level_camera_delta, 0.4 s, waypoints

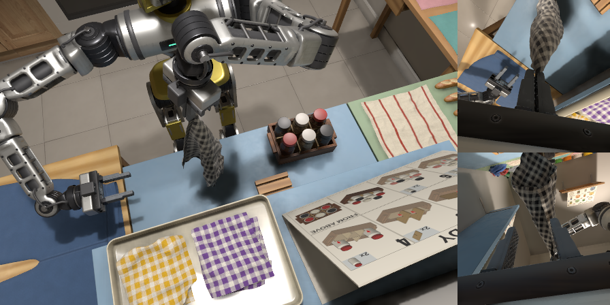R -319 802 247, 96 8 28, -28 0 96, 46. L -108 556 329, -20 98 -6, 69 10 -72, 2. Base. Camera 1849, -4 92 39, 100 4 0

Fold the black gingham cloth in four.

R500500500 L500500500500500500501
